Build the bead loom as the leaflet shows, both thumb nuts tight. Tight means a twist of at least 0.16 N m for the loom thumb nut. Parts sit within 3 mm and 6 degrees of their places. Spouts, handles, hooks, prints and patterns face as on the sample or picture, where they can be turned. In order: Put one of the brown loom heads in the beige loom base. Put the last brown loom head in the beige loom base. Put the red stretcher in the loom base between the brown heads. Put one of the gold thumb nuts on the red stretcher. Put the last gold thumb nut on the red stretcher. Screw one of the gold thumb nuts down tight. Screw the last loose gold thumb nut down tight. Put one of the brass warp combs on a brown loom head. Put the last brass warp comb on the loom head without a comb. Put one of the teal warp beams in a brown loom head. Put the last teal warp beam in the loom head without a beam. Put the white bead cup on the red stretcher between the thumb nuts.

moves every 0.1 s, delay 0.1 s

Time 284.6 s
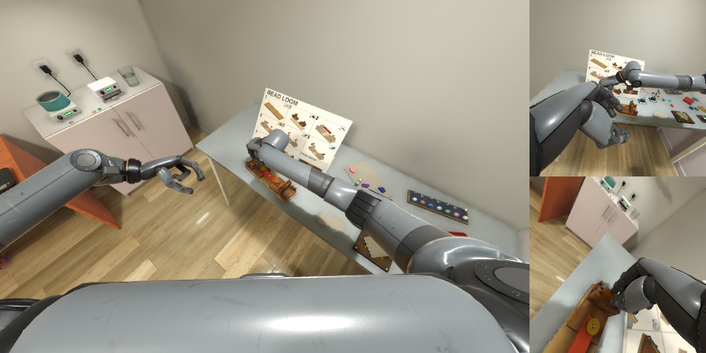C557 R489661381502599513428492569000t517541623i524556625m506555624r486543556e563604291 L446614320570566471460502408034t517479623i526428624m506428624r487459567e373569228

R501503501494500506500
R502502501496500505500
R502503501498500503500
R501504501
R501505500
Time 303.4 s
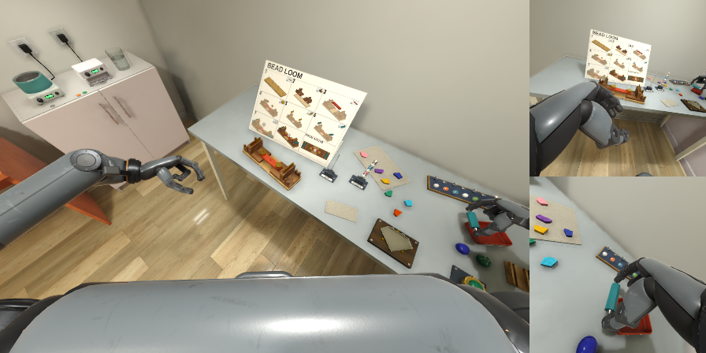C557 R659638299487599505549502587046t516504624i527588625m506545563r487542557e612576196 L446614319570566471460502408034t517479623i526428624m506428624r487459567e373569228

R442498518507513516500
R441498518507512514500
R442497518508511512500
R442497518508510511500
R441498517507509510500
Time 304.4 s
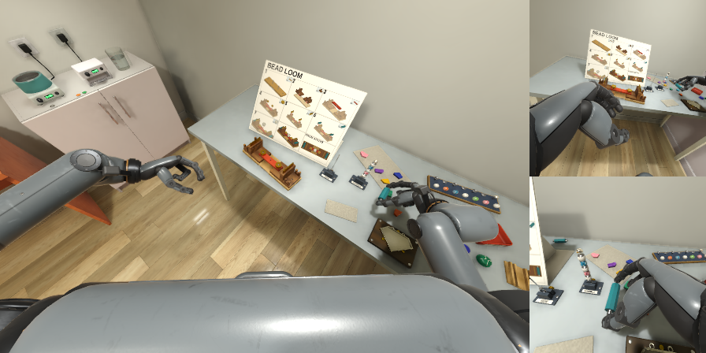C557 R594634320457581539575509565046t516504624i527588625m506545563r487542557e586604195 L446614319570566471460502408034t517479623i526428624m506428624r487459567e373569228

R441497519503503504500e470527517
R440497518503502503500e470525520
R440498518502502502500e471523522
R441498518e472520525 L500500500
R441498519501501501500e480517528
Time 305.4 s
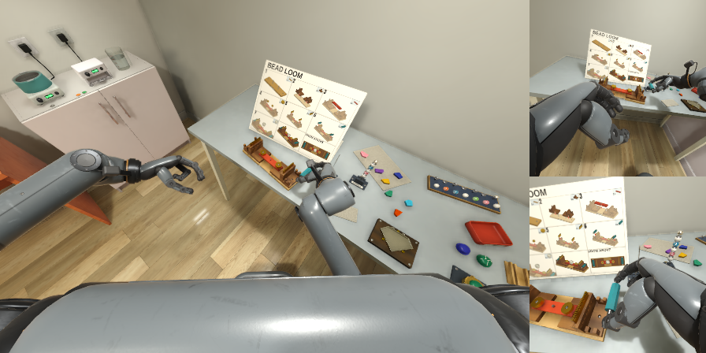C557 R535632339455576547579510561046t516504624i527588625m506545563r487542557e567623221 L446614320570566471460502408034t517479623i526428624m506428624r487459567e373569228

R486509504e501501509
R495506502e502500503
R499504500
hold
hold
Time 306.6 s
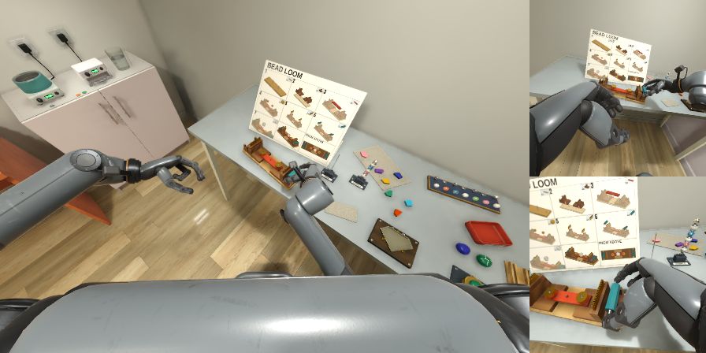C557 R528638341454575547579510561046t516504624i527588625m506545563r487542557e567624224 L446614320570566471460502408034t517479623i526428624m506428624r487459567e373569228

R500503500
R500502500
R500502500
R500502500
R500502500
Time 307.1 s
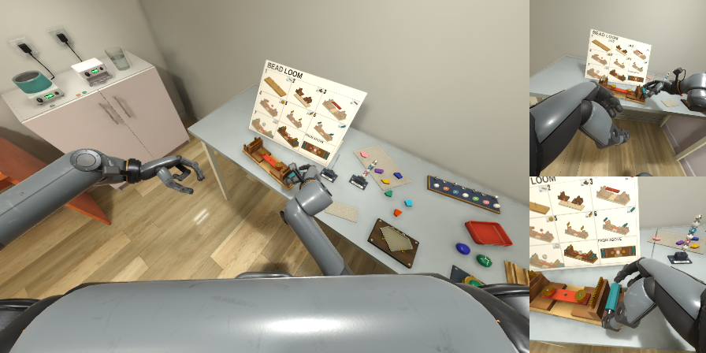C557 R528640341454575547579510561046t516504624i527588625m506545563r487542557e567624224 L446614320570566471460502408034t517479623i526428624m506428624r487459567e373569228

R500502500
hold
R500501500
R500502500
R500502500
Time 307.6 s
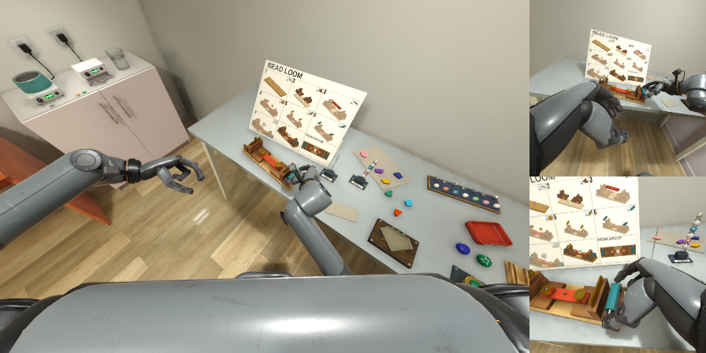C557 R528641341454575547579510561046t516504624i527588625m506545563r487542557e567623224 L446614320570566471460502408034t517479623i526428624m506428624r487459567e373569228

R500502500
hold
R501503499
R501504499
R500505500
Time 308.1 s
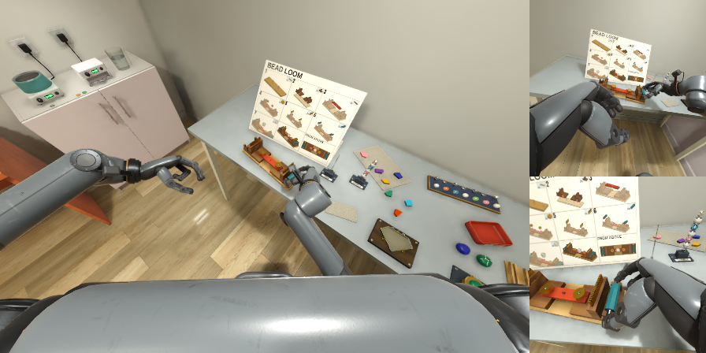C557 R528642341454575547579510561046t516504624i527588625m506545563r487542557e567623223 L446614320570566471460502408034t517479623i526428624m506428624r487459567e373569228

R500506500
hold
R500499500
R500499500
hold
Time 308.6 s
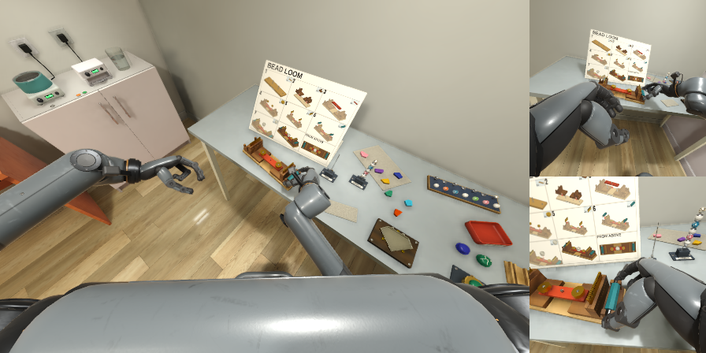C557 R528643341454575547579510561046t516504624i527588625m506545563r487542557e567623223 L446614320570566471460502408034t517479623i526428624m506428624r487459567e373569228

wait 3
Rt502515500i499485500r500501500
Rt501505500i500495500r500501500
Rt500499500i500501500r500499500
Rt500499500i500501500r500499500
Rt500498500i500501500
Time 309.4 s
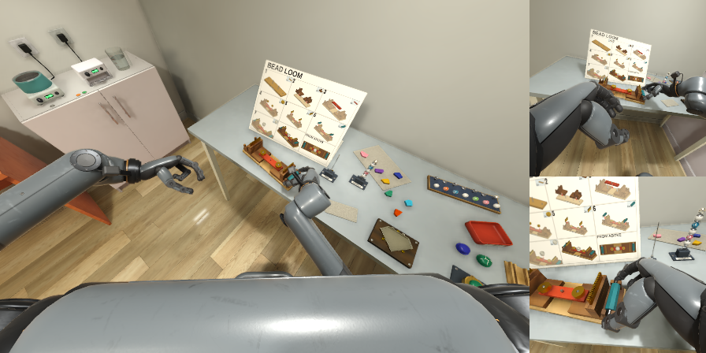C557 R528643341454575547579510561049t516502624i527589625m506545563r487542557e567623223 L446614320570566471460502408034t517479623i526428624m506428624r487459567e373569228

Rt500498500i500502500
Rt501494500i501507500m500499502r500500502
Rm500499506r500499505
Rt500497500r500499505
Rm500500506r500499506
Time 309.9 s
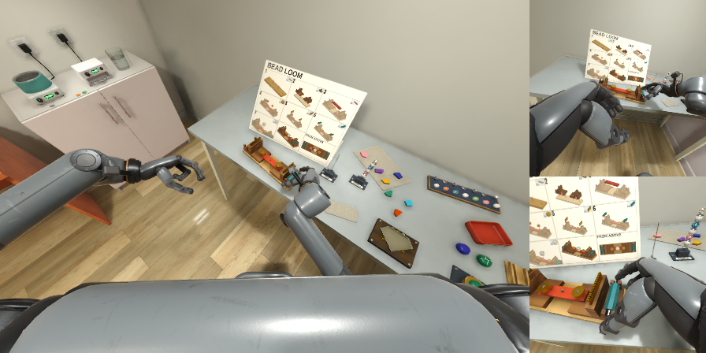C557 R528643341454575547579510561058t517496624i528597625m506544568r487541561e567623223 L446614320570566471460502408034t517479623i526428624m506428624r487459567e373569228

Rm500500506r500499505
Rm500500505
Rr500500502
Rt501500500
Rm500500501
hold
R500496500
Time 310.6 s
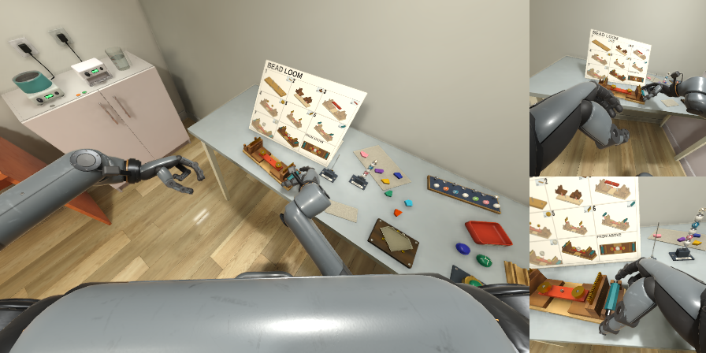C557 R528643341454575547579510561058t517496624i528597625m506544575r487540566e567623223 L446614320570566471460502408034t517479623i526428624m506428624r487459567e373569228

R501490500
R501480501501498500500
R503470504503496501500
R507460512507493503500e514499512
R511454520510489504500e522498517
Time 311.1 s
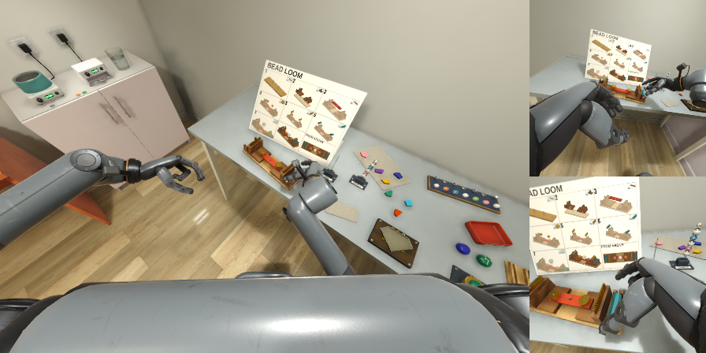C557 R529633342451573548576509565058t517496624i528597625m506544575r487540566e567624225 L446614320570565471460502408034t517479623i526428624m506428624r487459567e373569228

R514452525512486506500e528495519
R516452526513484508500
R517453524514483509500
R518454521514482511500
R520455517512482512500
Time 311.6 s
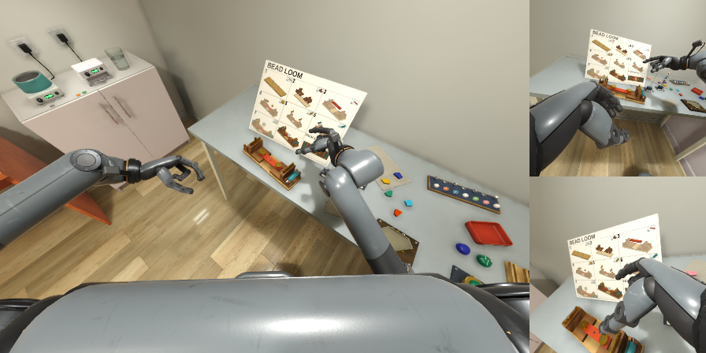C557 R536604356426552544551499586058t517496624i528597625m506544575r487540566e587618236 L446614320570565471460502408034t517479623i526428624m506428624r487459567e373569228

R522455514511482513500e550468513
R523459509510484513500e550462508
R524462505508485512500e546458505
R524463502506486512500e534464504
R524462499505487512500e515482505
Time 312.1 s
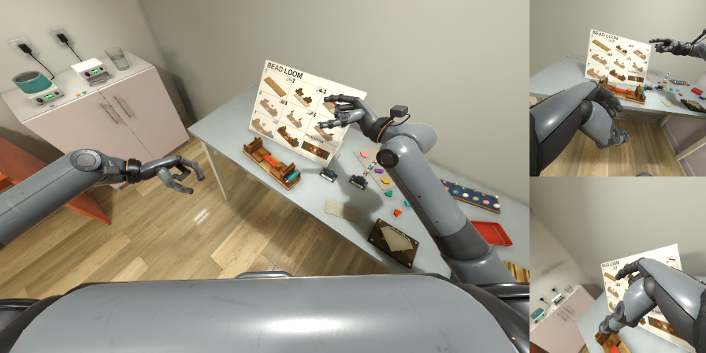C557 R547581360407527525524491597058t517496624i528597625m506544575r487540566e611599241 L446614320570565471460502408034t517479623i526428624m506428624r487459567e373569228

R524463497504488512500e501498508
R523464496504489511500e496504511
R522468495503490509500
R518478495502492506500
R514488496501495504500
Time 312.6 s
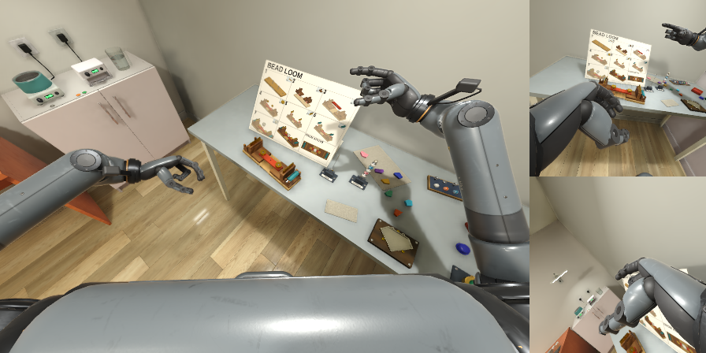C557 R559564357401510510508488599058t517496624i528597625m506544575r487540566e611599245 L446614320570566471460502408034t517479623i526428624m506428624r487459567e373569228

R507495498
R502499500
hold
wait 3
B500500497
B500500488
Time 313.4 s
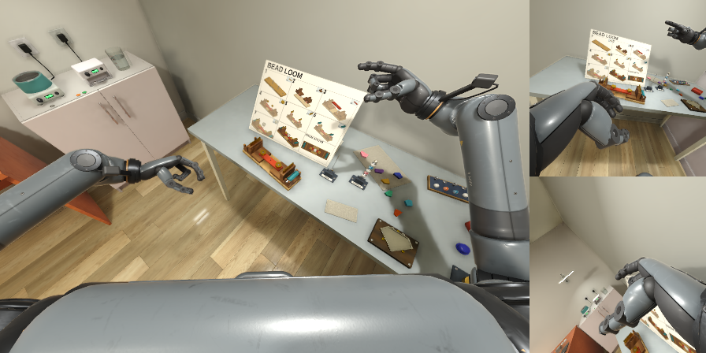C557 R561562357401508507506488599058t517496624i528597625m506544575r487540566e610600247 L446614320570566471460502408034t517479623i526428624m506428624r487459567e373569228

B500500474
R501500499 B500500459
R503500499 L502500500 B500500447
B500500438
B500500431
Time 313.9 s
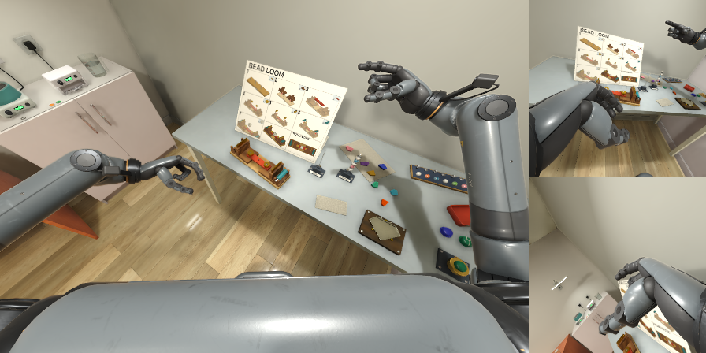C557 R562562356401508507506488599058t517496624i528597625m506544575r487540566e610600244 L447614320570565471460502408034t517479623i526428624m506428624r487459567e373569231

L501499500 B500500427
R500500499 B500500424
L500500500 B500500424
L500500500 B500500426
B500500432
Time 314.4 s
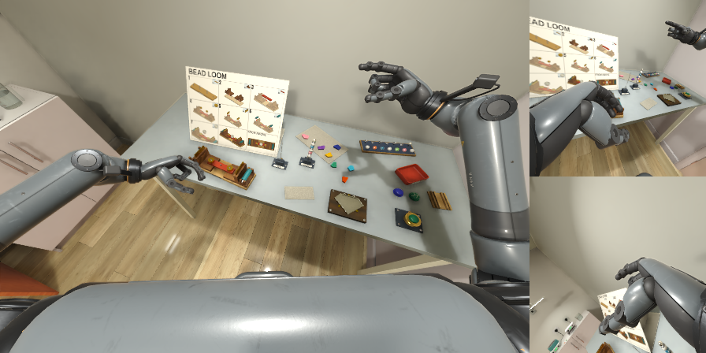C557 R562562356401508507506488599058t517496624i528597625m506544575r487540566e610600243 L447614320570566471460502408034t517479623i526428624m506428624r487459567e373569232

B500500441
R499499500 B500500451
B500500463
L499500500 B500500476
R498500501 L498500500 B500500489
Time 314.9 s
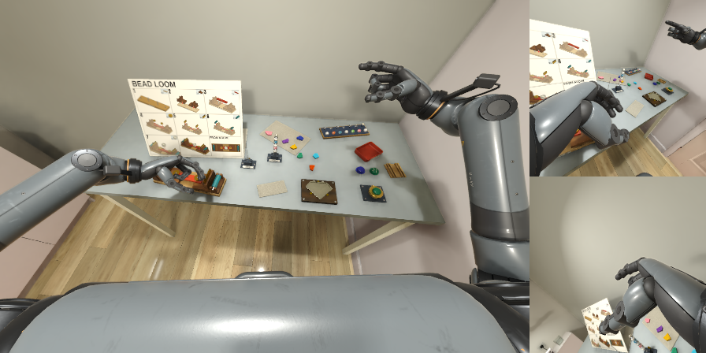C557 R562562356401508507506488599058t517496624i528597625m506544575r487540566e610600246 L447614320570566471460502408034t517479623i526428624m506428624r487459567e373569229

L498500499 B506500498
B518500502
B532500501
R500503506 B544500501
B553500500
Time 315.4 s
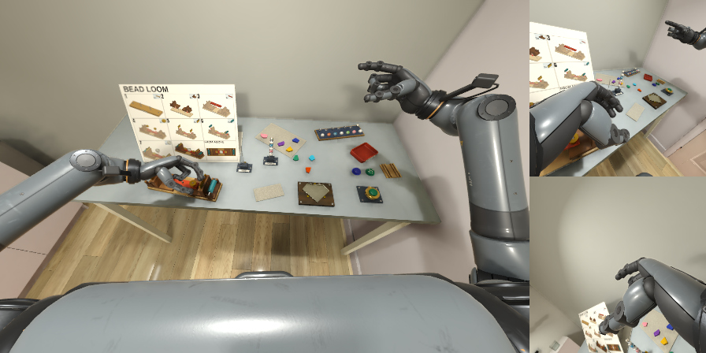C556 R562561357401508507506487599058t517496624i528597625m506544575r487540566e610600249 L446614320570566472460502408034t517479623i526428624m506428624r487459567e373570230

B559500500
B560500500
B557500500
B550500500
B540500500
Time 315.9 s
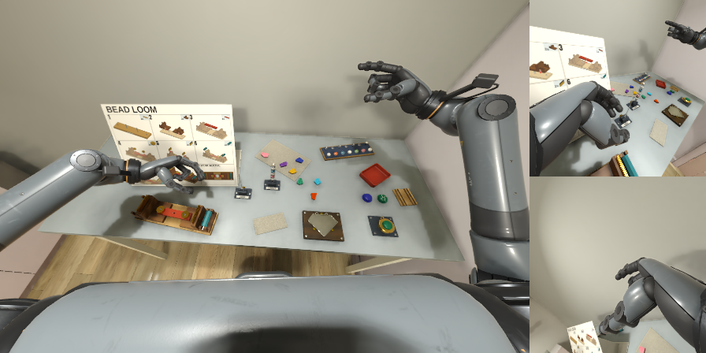C557 R562562356401508507506488599058t517496624i528597625m506544575r487540566e610600249 L446614319570565471460502408034t517479623i526428624m506428624r487459567e373569230

B527500500
B512500500
B502500504
B499500513
B499500526
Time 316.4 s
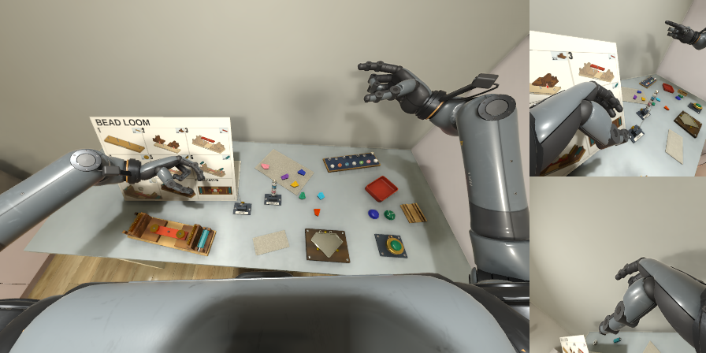C557 R561562356401508506506488599058t517496624i528597625m506544575r487540566e610600246 L446614319570565471460502408034t517479623i526428624m506428624r487459567e373569227

R498501503 L499501502 B500500538
L498501502 B501500548
R498500501 B501500557
B500500564
B499500570
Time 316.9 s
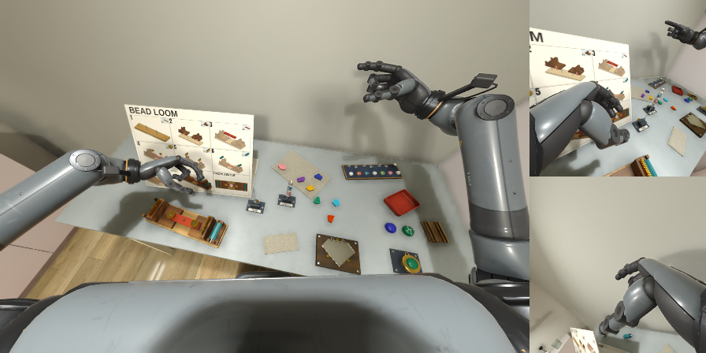C557 R561562357401508507506488599058t517496624i528597625m506544575r487540566e610600246 L446614319570566471460502408034t517479623i526428624m506428624r487459567e373569227

L499500499 B500500574
R499500500 B500500578
B500500580
B500500580
R500499499 B500500577
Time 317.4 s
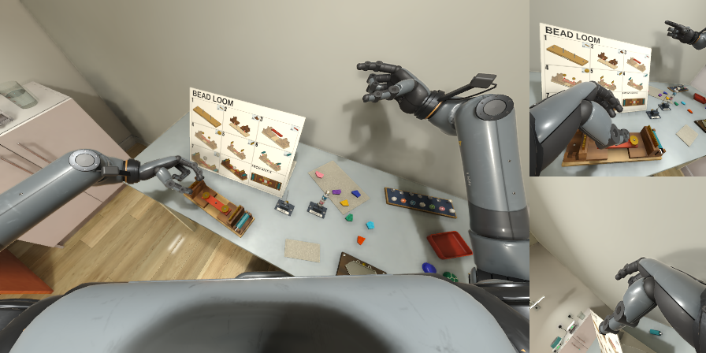C557 R561562357401508507506488599058t517496624i528597625m506544575r487540566e609600250 L446614319570565471460502408034t517479623i526428624m506428624r487459567e373569224

B500500573
R501500500 B500500567
B500500562
L501500500 B500500553
B500500543
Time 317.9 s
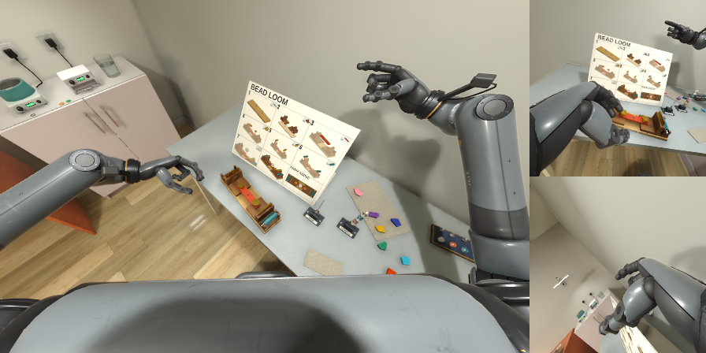C557 R561562357401508507506488599058t517496624i528597625m506544575r487540566e610600247 L446614319570565471460502408034t517479623i526428624m506428624r487459567e373569228

R501500499 B500500532
R502500499 B500500521
B500500510
R502500500 L502500501
hold
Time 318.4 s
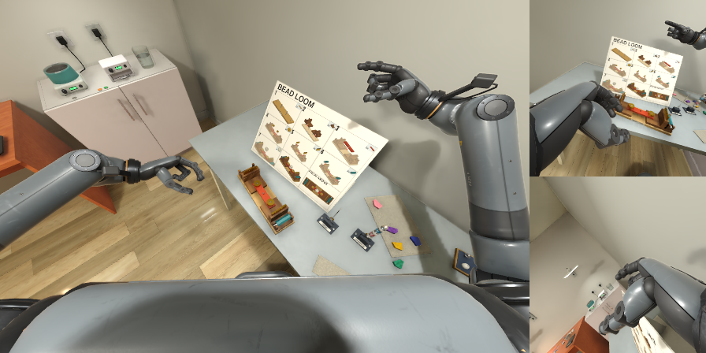C557 R561562357401508507506488599058t517496624i528597625m506544575r487540566e610600247 L446614319570565471460502408034t517479623i526428624m506428624r487459567e373569228

hold
hold
hold
R505502494500499497500
R512505488500497493500
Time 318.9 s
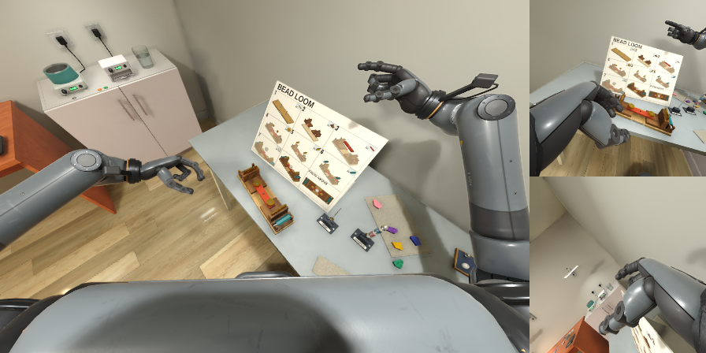C557 R562562356401508506505488599058t517496624i528597625m506544575r487540566e610600247 L446614320570565471460502408034t517479623i526428624m506428624r487459567e373570228

R518507481500495488500
R522508476500494485500
R523509472501493482500
R524510471502491480500
R524510472502491479500
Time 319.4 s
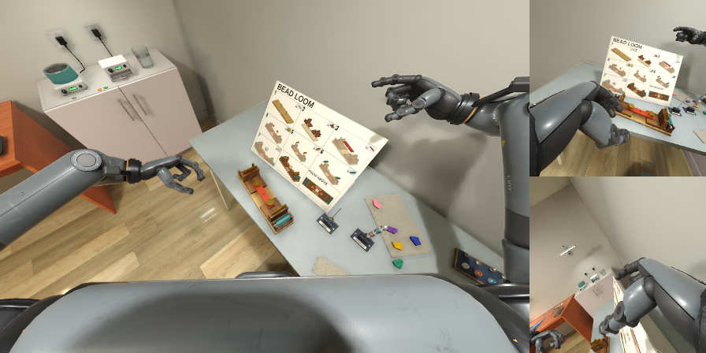C557 R574568343408538496490487599058t517496624i528597625m506544575r487540566e615594240 L446614320570565471460502408034t517479623i526428624m506428624r487459567e373570228

R523509473503491478500
R522509474504491478500
R522509474504491479500
R521509473505491479500
R521510473505491479500
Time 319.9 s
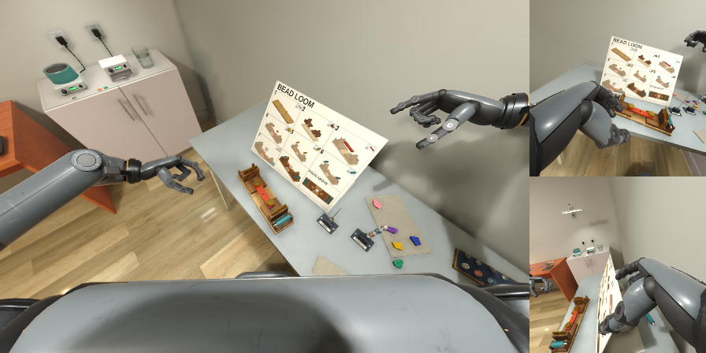C557 R586574329428568488472488595058t517496624i528597625m506544575r487540566e618589235 L446614320570565471460502408034t517479623i526428624m506428624r487459567e373570228

R521511473506491480500
R521512473507491480500
R521515475508491480500
R522519476508491480500
R522524481509492481500
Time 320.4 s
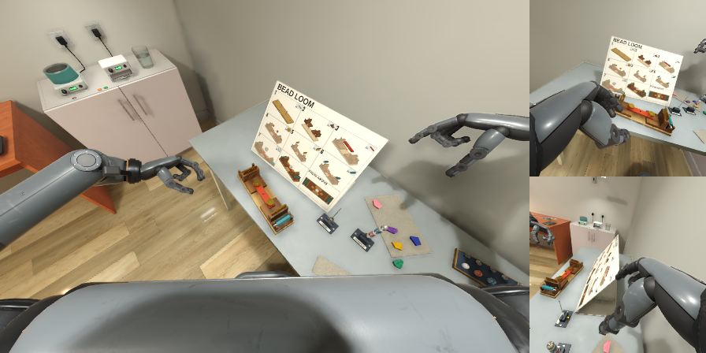C557 R598582315461591490453490588058t517496624i528597625m506544575r487540566e618588226 L446614320570565471460502408034t517479623i526428624m506428624r487459567e373570228

R521531488509492481500
R516538500510492482500e491507484
R509542513511492483500
R502542524510492484500
R497540531510493485500
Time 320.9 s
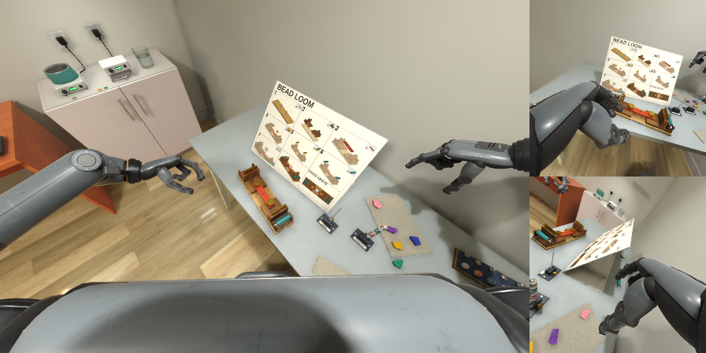C557 R608602315494600505437492578058t517496624i528597625m506544575r487540566e613592218 L446614320570566471460502408034t517479623i526428624m506428624r487459567e373570228

R493537535510494487500
R491536537509495489500
R491535537508496491500
R491535538507496493500
R491535539506497494500
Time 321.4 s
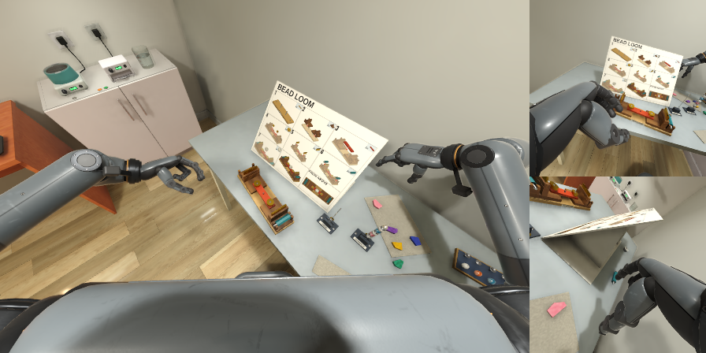C557 R605624337514597521428495569058t517496624i528597625m506544575r487540566e612597226 L446614320570566471460502408034t517479623i526428624m506428624r487459567e373569228

R491535539505498496500
R490534539504499497500
R489533540503499498500
R486530542502499498500
R483524542
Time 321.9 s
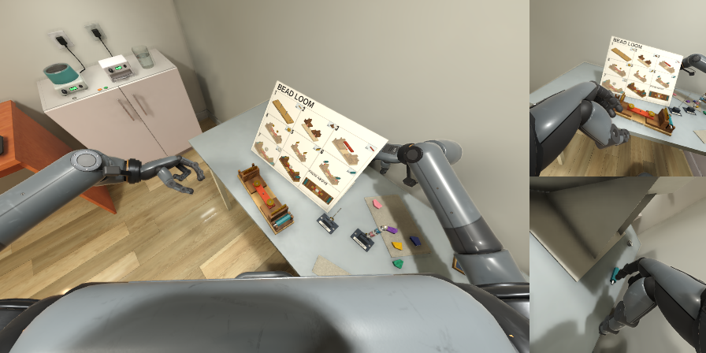C557 R599642358519594527425496566058t517496624i528597625m506544575r487540566e608602243 L446614320570566471460502408034t517479623i526428624m506428624r487459567e373569228

R479511538
R476499533
R478491524501500500500
R481490515
R487494508
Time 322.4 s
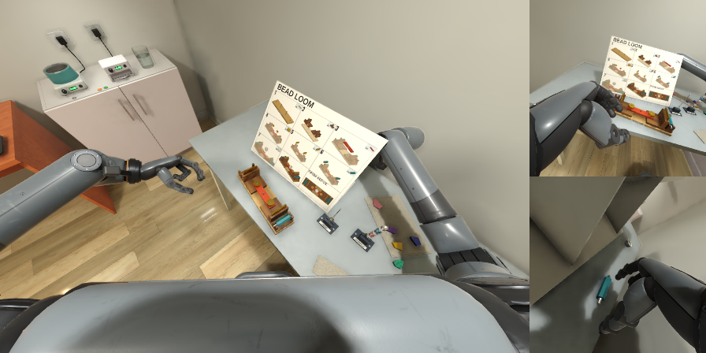C557 R589642373520594528425496566058t517496624i528597625m506544575r487540566e603604258 L446614320570566471460502408034t517479623i526428624m506428624r487459567e373570228

R493498505
hold
R499500501
hold
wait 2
R499502500498501502500
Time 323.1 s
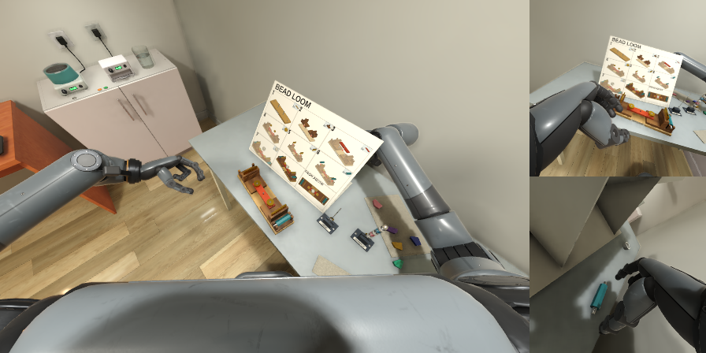C557 R587642375520594528425496566058t517496624i528597625m506544575r487540566e602604259 L446614320570566471460502408034t517479623i526428624m506428624r487459567e373570228

R497505499496502503500
R496509499
R497513499499501501500
R498514500
R499513500
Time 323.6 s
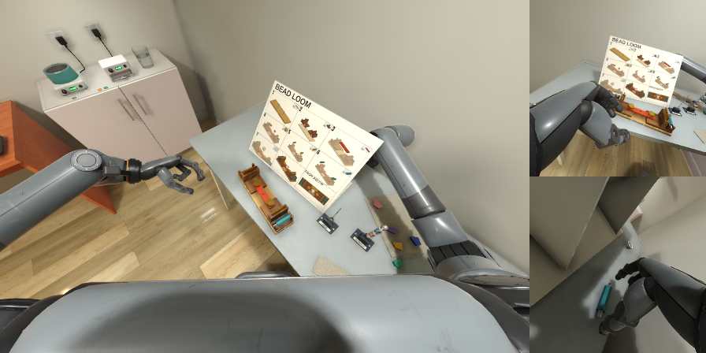C557 R585646374517596524427496568058t517496624i528597625m506544575r487540566e601605260 L446614320570566471460502408034t517479623i526428624m506428624r487459567e373570228

R500510500
R500507500
R500504500
hold
hold
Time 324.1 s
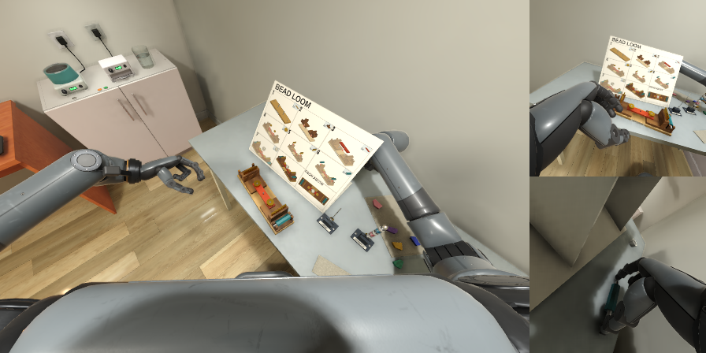C557 R585651375517595524427496568058t517496624i528597625m506544575r487540566e600606260 L446614320570566471460502408034t517479623i526428624m506428624r487459567e373570228

hold
Rt500504500i500495500
Rt500510500
Ri500495500
Rt500503500i500495500
Rt500499500i500499500
Rt500506500i500493500m500500499r500500499
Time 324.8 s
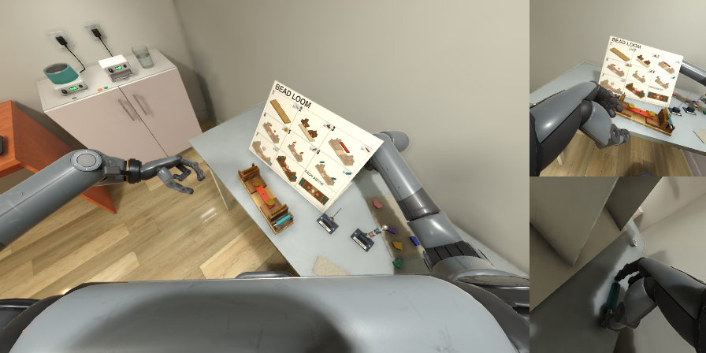C557 R585651375517595524427496568048t517503624i528591625m506544575r487540566e600606260 L446614320570566471460502408034t517479623i526428624m506428624r487459567e373570228

Rt501516500i499486500m500500497r500500497
Rt501523499i498479499
Rm500500497r500500497
Rt502522499i498478499m500500497r500500497
Rm500500497r500500497
